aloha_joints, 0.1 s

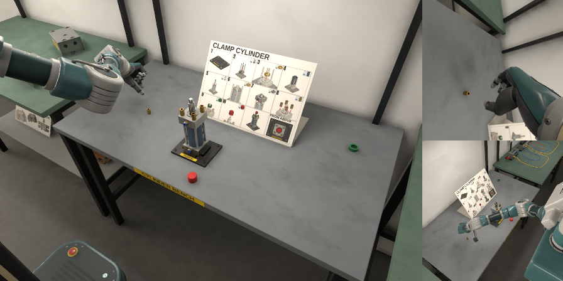R joints 46 28 -72 79 21 -48 14, 627 -75 127, 25 -33 -91, 75 66 -3, 21, tips 15 22 124, 15 71 125, 6 44 74, -10 40 66, -21 39 60. Torso joints 899. Base. Camera -82 -888 771, 61 42 -67, 53 -85 -6
[0.805, 0.494, -1.251, 1.380, 0.364, -0.833, 0.246, 0.21, 0.015, 0.022, 0.124, 0.015, 0.071, 0.125, 0.006, 0.044, 0.074, -0.010, 0.040, 0.066, -0.021, 0.039, 0.060, 0.899, 0.000, 0.000, 0.000]

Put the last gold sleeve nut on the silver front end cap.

[0.734, 0.465, -1.279, 1.284, 0.218, -0.662, 0.224, 0.21, 0.016, 0.022, 0.124, 0.015, 0.071, 0.125, 0.006, 0.044, 0.074, -0.010, 0.040, 0.066, -0.021, 0.039, 0.060, 0.899, 0.000, 0.000, 0.000]
